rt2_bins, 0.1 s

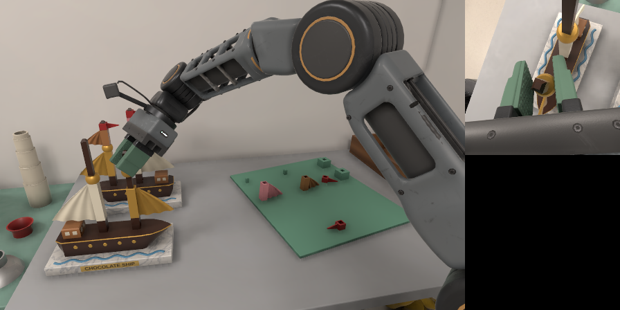R 449 420 984, -34 66 -67, 89 45 -1, 24. Base. Camera -105 317 1240, 89 -17 -41, -19 -98 0

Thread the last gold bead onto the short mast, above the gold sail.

0 128 128 122 128 128 128 196 128 128 128
